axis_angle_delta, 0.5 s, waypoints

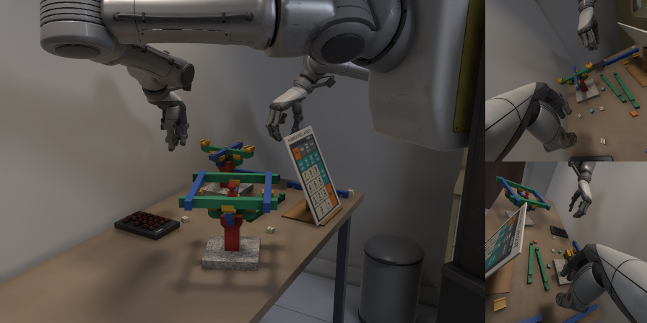R 640 -29 956, -4 3 -100, 8 100 3, 32, tips 15 27 134, 25 75 135, 7 75 135, -11 44 72. L 578 338 994, 0 0 -100, -79 62 0, 36, tips 14 -25 134, 26 -76 135, 7 -77 135, -10 -44 71. Base. Camera -507 711 1288, 85 -44 -29, -46 -89 0

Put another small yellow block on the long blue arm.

right position: -4.3 -2.3 -7.8; rotation: -0.01 0.13 0.99 34.8; thumb: 0.0 0.0 0.0; index: 0.0 0.0 0.0; middle: 0.0 0.0 0.0; ring: 0.0 0.0 -0.1
left position: 0.0 0.0 0.0; gripper: 3.6; thumb: 0.0 0.0 0.0; index: 0.0 0.0 0.0; middle: 0.0 0.0 -0.1; ring: 0.0 0.0 0.0
base: 0.0 0.0 0.0
